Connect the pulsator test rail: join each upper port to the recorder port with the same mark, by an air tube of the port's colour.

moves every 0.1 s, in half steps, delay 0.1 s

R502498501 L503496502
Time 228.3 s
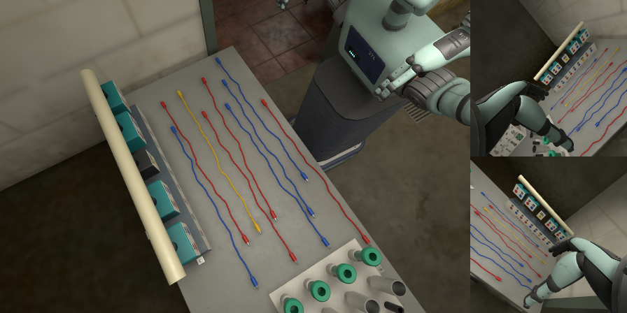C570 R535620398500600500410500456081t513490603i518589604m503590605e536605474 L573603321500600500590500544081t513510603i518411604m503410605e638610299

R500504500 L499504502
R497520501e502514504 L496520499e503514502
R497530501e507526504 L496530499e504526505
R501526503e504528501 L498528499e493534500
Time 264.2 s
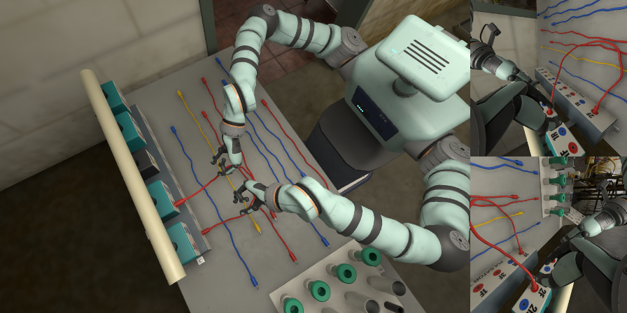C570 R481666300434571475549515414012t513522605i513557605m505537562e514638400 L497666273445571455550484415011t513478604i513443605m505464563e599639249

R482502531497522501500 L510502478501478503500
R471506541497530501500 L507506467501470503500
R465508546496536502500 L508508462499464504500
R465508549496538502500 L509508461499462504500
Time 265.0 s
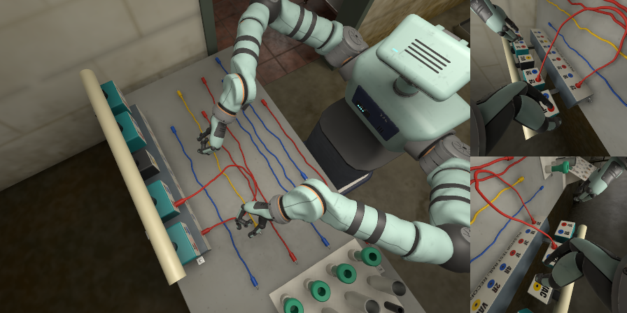C570 R466670320428569508499510401012t513522605i513557605m505537562e516635410 L500670256470568433586489450011t513478604i513443605m505464563e602634249

R463506550498536503500e501500503 L510508459502462504500
R464508548496538502500e500502500 L507508459502464504500e484496513
R464506548496538502500 L507506459499464504500
R465506549496538502500 L510506459499462504500
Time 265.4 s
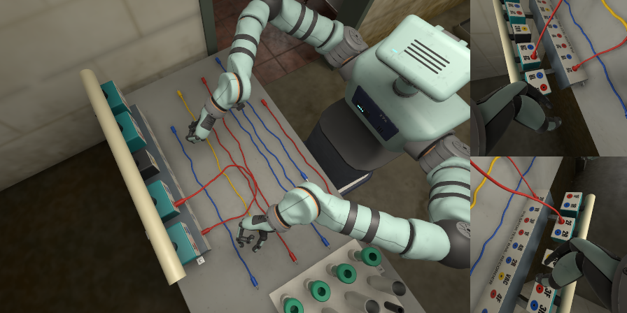C570 R458672330431569524474508404012t513522605i513557605m505537562e517634412 L502672247486569429596492473011t513478604i513443605m505464563e601633250

R465508549496538502500 L509508458499462504500
R463508550498538503500 L507508459499464504500
R461508549498538503500 L509508458499464504500
R461506549496538502500 L509506458499462504500
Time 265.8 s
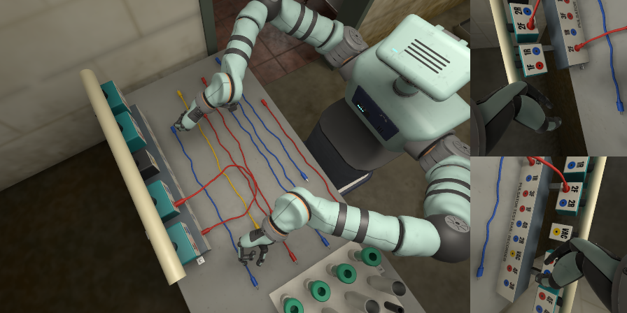C570 R450675342440568541447505415012t513522605i513557605m505537562e517635412 L504675238504568427600495501011t513478604i513443605m505464563e598633253

R464506548497536501500 L509506458499462504500
R464508548499536502500e496504476 L509508458499464504500
R464508548498536503500 L510510459499464504500
R466510545496534502500 L509512461501466503500
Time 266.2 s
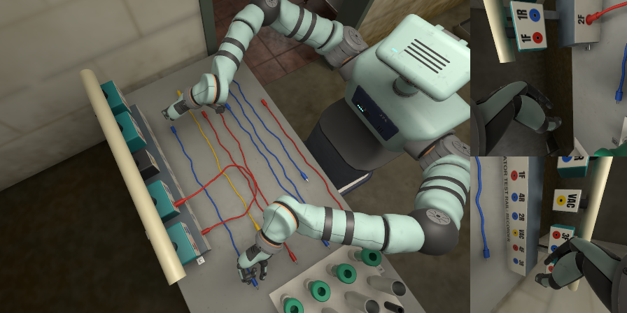C570 R440678354455569556423502436012t513522605i513557605m505537562e516636409 L506678227525569432594499533011t513478604i513443605m505464563e592636257

R473530537496528502500 L506530468499474502500
R482550524499520502500 L506550480499482502500
R492570512 L504572491499490502500e478538505
R499584504 L505584496e481540500
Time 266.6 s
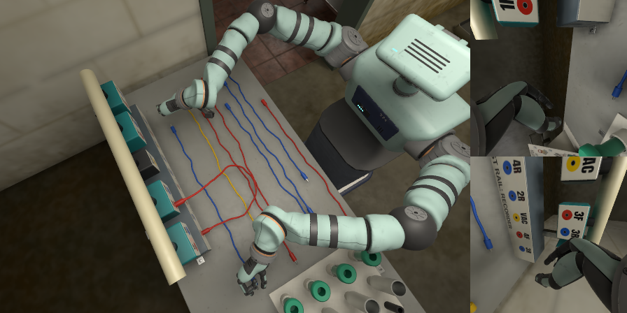C570 R435689360463570562414500449012t513522605i513557605m505537562e513641406 L507689222534569437588500547011t513478604i513443605m505464563e587643258

R502592501 L504590501e482546498
R499592497 L503592502e481552500
R489586491 L503586502e482552502
R482580488 L504580501e481552504
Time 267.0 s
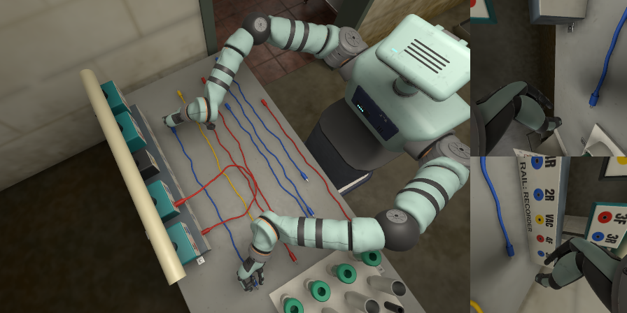C570 R434707360463570562414500449012t513522605i513557605m505537562e511648404 L507707222534569436588500547011t513478604i513443605m505464563e584649258

R483556489 L503558499e487540506
R488530492499500502500 L503532502
R497510498 L505510503
R503500499
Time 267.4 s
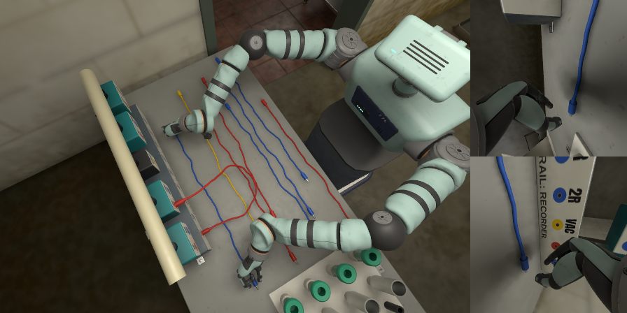C570 R430719358463570562414500449012t513522605i513557605m505537562e509657398 L507719222534569436588500547011t513478604i513443605m505464563e582656258

L504496501
hold
hold
hold
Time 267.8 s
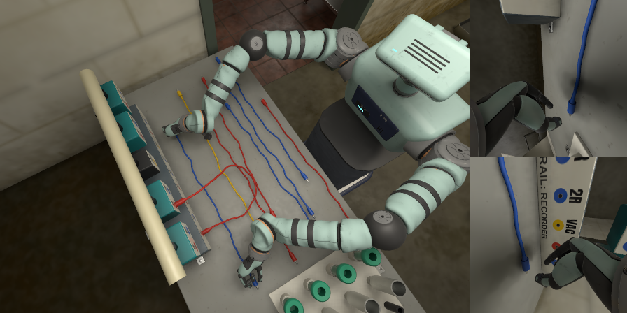C570 R430719358463570562414500449012t513522605i513557605m505537562e509657397 L507719222534569436588500547011t513478604i513443605m505464563e582657258

hold
hold
R502494501
hold
hold
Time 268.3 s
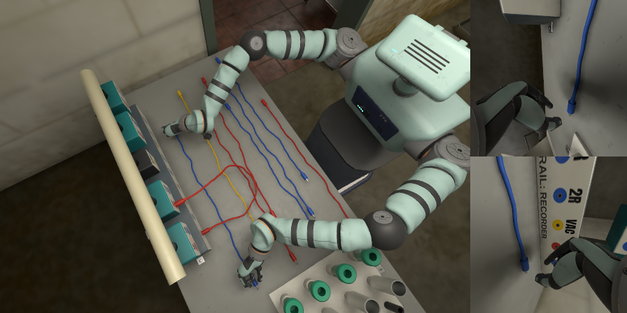C570 R430719358463570562414500449012t513522605i513557605m505537562e509657397 L507719222534569436588500547011t513478604i513443605m505464563e582657258

R504496501
R504504501 L503504499
R503516502500502500500 L503516499
R503526502500504500500 L503528499502500501500
R504530501500504500500 L501532498
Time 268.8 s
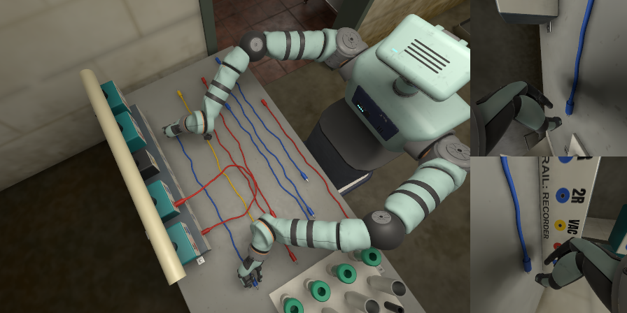C570 R430722358464570562414500450012t513522605i513557605m505537562e509660396 L507722222534569437588500547011t513478604i513443605m505464563e581659258

R504528501 L503528499
R503520502 L504520501
R503512502t500505500i500495500 L504512501t500495500i500505500
R504504501 L504504501
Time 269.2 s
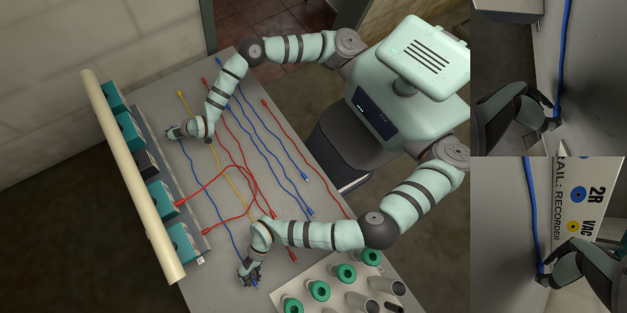C570 R430728358465570562413500451012t513522605i513557605m505537562e508663395 L507728221534570437588500547011t513477604i513443605m505464563e581663258

Rt500505500i500495500 Li500505500
Rt500505500i501495500 Lt500496500i501506500
Rt500501500 Lt500499500i500504500
Rt500508497i501491497m500500499 Lt501492497i502509497m500500499
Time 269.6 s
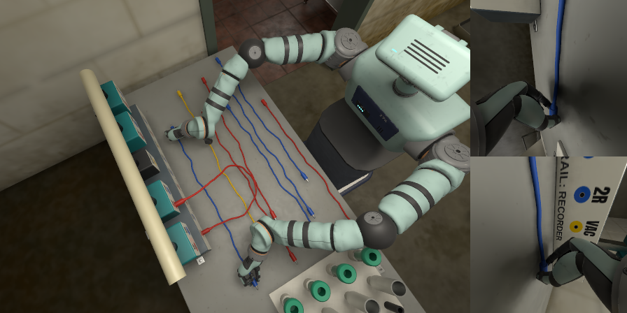C570 R430729358465570562413500451005t513527605i513552606m505537562e508663395 L507729221534570437588500547005t513473605i513448606m505464563e581663258

Rt502517493i503483493m500500497 Lt502483494i503517493m500500497
Rt503524489i504478489 Lt503476490i505522489
R504486498m500500497 L502486504m500500497
R507466493i503478489m500500497e503486488 L499466509t502476490i504522490m500500497
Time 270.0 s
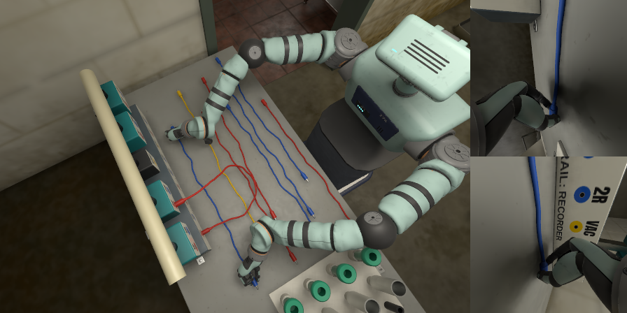C570 R430729358465570562413500451003t513528604i514550605m505537560e508663395 L507729221534570437588500547003t513472604i513451605m506464560e581663258

R509450489t503523491i504478490 L497452512t502483494i503515494
R513444487t502516495i503484494m500500497 L497446515t501489497i501509497m500500497
R511456490t501510498i501490497 L498456513i501509497
R505476496t501510497m500500498 L500478507m500500497
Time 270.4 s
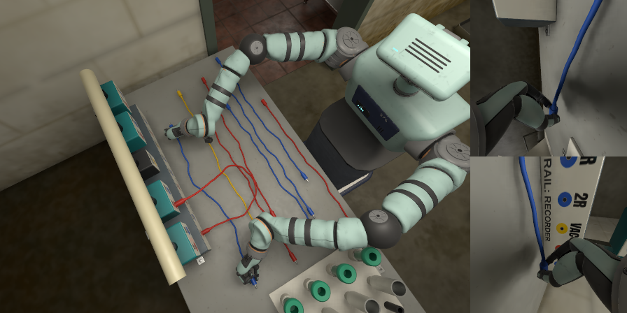C570 R432720356465570562413500451002t513529604i514550605m505537557e509658395 L506720223534570437588500547003t512472604i514450605m506463557e581658259

Rm500500498
Rm500500498
Lt502489496m500499498
L504494501
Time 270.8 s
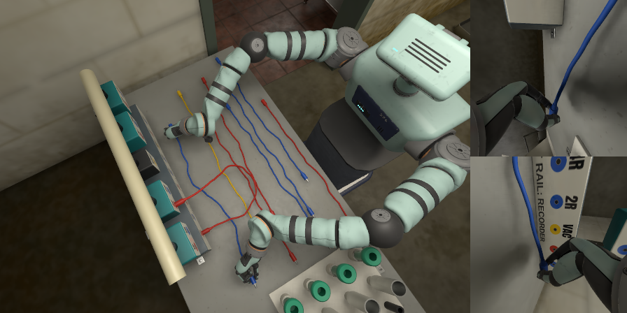C570 R432718355465570562413500451003t513528604i513551606m505537554e509657395 L505718224534570437588500547003t512472604i513450605m506463555e581657259

R504496501m500501499
hold
hold
hold
R504498501
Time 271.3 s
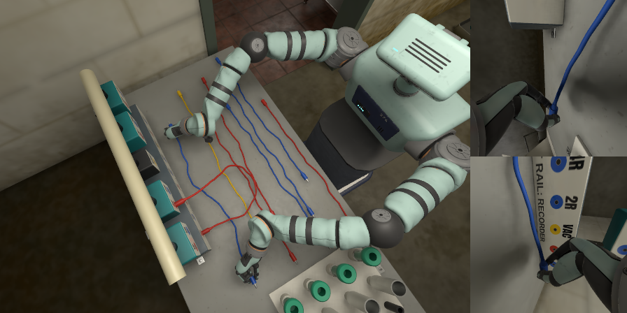C570 R432718355465570562413500451004t513528604i513551606m505538553e509657395 L506718224534570437588500547004t512472604i513450605m506462553e581657259

hold
hold
hold
R519492508 L517494511
R537490517 L535492523
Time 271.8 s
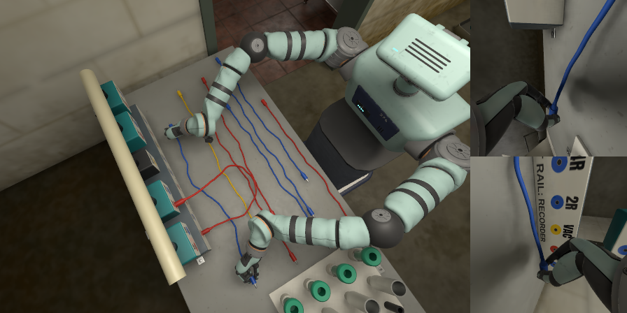C570 R432718355465570562413500451004t513528604i513551606m505538553e509657395 L506718224534570437588500547004t512472604i513450605m506462553e581657259

R561486528t502511496i502488495 L559486538t503488496i502511496e522458485
R584482536t502514495i502485494e507460548 L576482552t503485495i502514495
R594480542t503516494i503483493 L588482560t503483494i503516494
R596480544t503519493i503482493 L588480563t502481493i503518492
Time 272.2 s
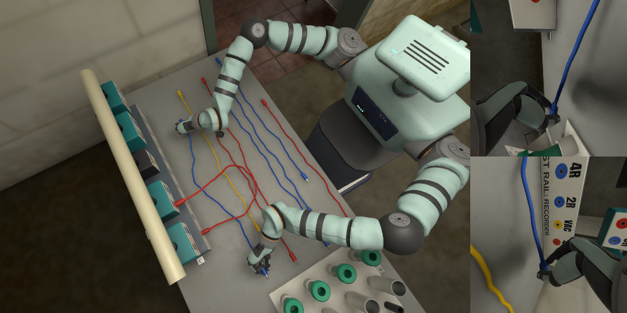C570 R444716360464570562413500450004t513528604i513550605m505538553e510650405 L517716232533570436589501547003t513472604i513450605m506462553e587647255

R597484542t503521491i504480491 L589482561t503479492i504520491
R597482542t502523490i503478489 L589484561t503477490i504523489
R594480542e519474541 L588482560i504522490
R589476539501498498500e521472538 L581474558501502498500t502477490
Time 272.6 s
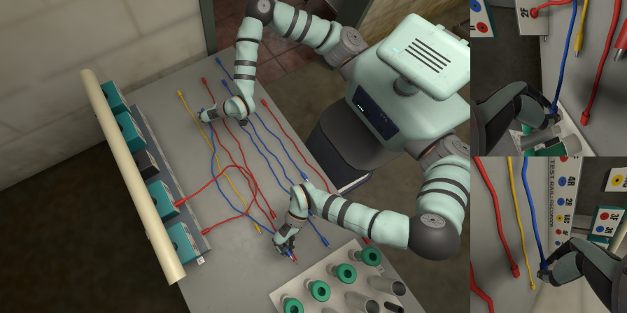C570 R468712371464570562413499450003t514529604i513550605m505538553e515641421 L538712247532570436589501546002t514471604i513450605m506462553e596633254

R573458524501490498500e523476546 L563456546501510498500
R554436509499482497500e526482548 L540438534503518499500
R535420494499474497500e530482553 L521422523503526499500
R522408485498468499500e534484554 L506410513502532501500
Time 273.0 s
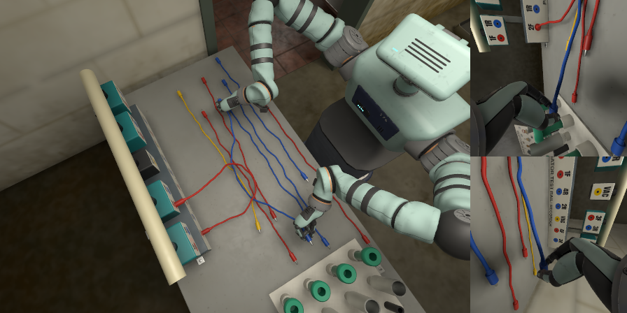C570 R481704375459570558418500443003t513529604i515550605m505538553e520637430 L549704256527571435592501539002t514471604i514450605m506462553e604626254

R517408478498464499500 L497408508502534501500
R514414471498464499500 L492416509503534502500
R510432456497464498500 L480434508503534502500
R506454439496464499500 L468456508502536501500
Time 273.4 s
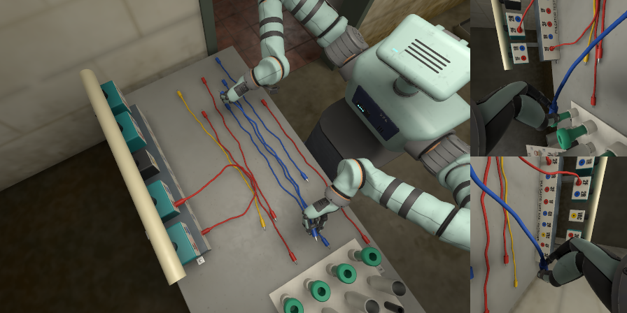C570 R484685370446572545436499423002t513529604i515550605m505538553e527635441 L548685258509572431599501514002t513471604i514450605m506462553e620622248

R505470427497462501500t505522491 L460472507502536501500e513514484
R504478421498462499500 L454480508503536502500e506514487
R503482418497462498500 L452480507502538504500
R505484420496462499500 L454480508502538504500
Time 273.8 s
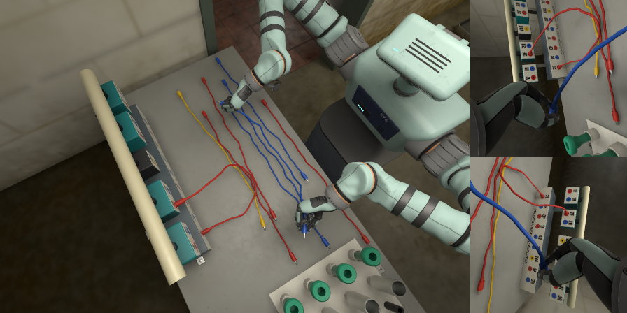C570 R485677354437573526460498408003t513529604i515550605m505538553e526632437 L538678260489574433599502486002t513471604i514450605m506462553e624625244

R505482420496462499500 L454480508503536502500
R503482418494462498500e485494457 L452482507503536502500
R500482419496462499500 L452482507502536504500
R502482420496462499500 L452482507503536502500
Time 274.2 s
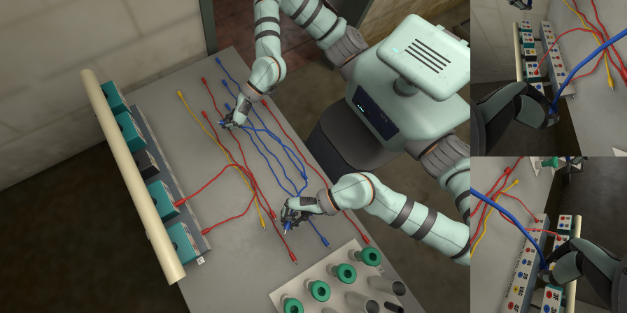C570 R485674335433574505488496401003t514529604i515550605m505538553e523631429 L527674262470574440591504459002t513471604i514450605m506462553e624629242

R503482418497462498500 L451482509503538502500
R500484419497462498500 L451482509503538502500t504478491i503523489
R500484419496462499500 L452482507503536502500
R502484420496462499500 L452482507502536504500
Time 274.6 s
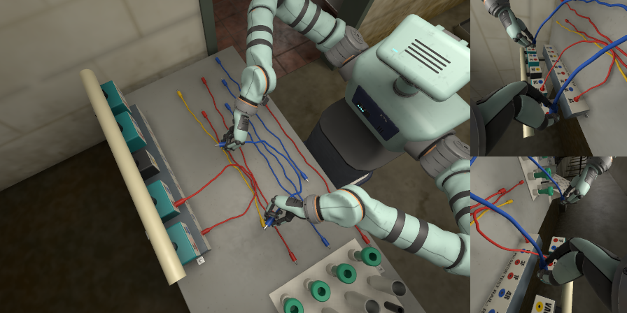C570 R485670314436575482520494402003t514529604i515550605m505538553e518632415 L514670264453575455574506433002t513471604i514450605m506462553e618633241

R501484422496464499500 L453482505502536504500
R501484426496466499500 L458482506502534504500
R501488443496474499500 L468486505501526503500
R503492466497484501500 L480490506501518503500
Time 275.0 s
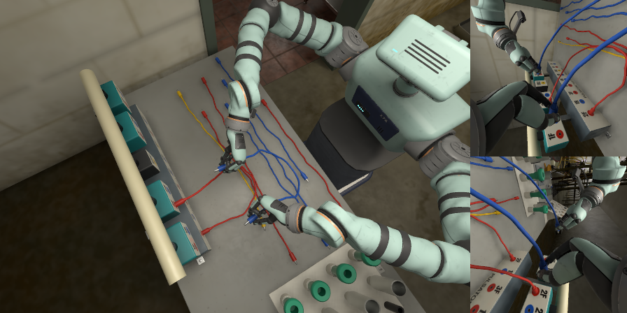C570 R485667298443575466543491410003t514529604i515550605m505538553e515637404 L504667266442575468557509418002t513471604i514450605m506462553e612639241

R504494486498492499500
L502494504
Rt504516494i501484494m500500499
R501498503499500502500t503510497i500490497
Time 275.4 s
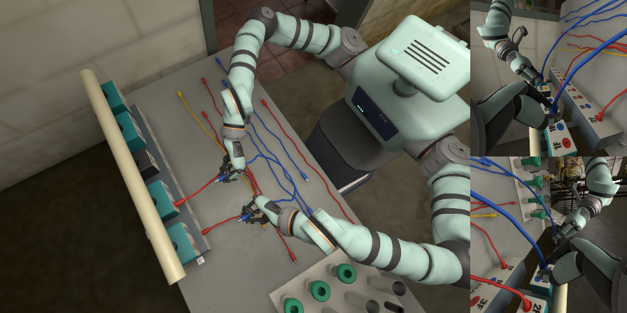C570 R486666293446574460549490414003t514529604i515550605m505538553e514640400 L501666266439575473550510414002t513471604i514450605m506462553e609642241

hold
R502498501
hold
hold
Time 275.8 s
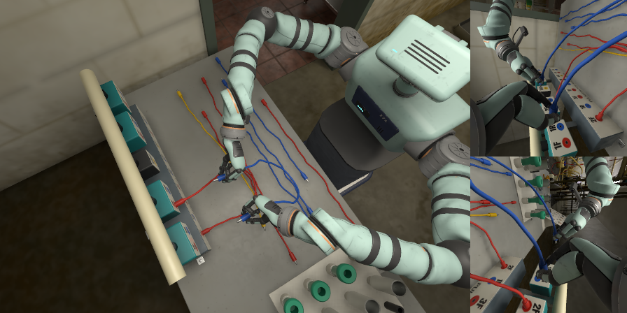C570 R485666293446574460550490414004t515528604i513550605m505538552e514641400 L501666266439575473550510414002t513471604i514450605m506462553e609642241

hold
B505502500
B515507500
Rt500511497 B524511499
